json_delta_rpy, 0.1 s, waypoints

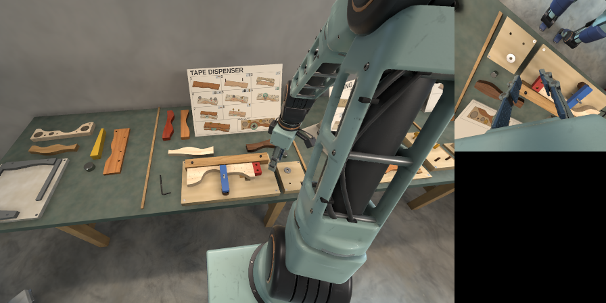R 381 -96 116, 0 1 -100, -78 63 1, 48. Base. Camera -5 127 680, 62 -7 -78, -11 -99 0

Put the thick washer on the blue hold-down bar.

{"arm": {"position": {"x": 4.5, "y": -48.8, "z": -10.0}, "rotation": {"roll": -0.5, "pitch": 0.1, "yaw": 13.0}}, "base": {"forward": -0.1, "left": 0.1, "turn_left": 0.0}}
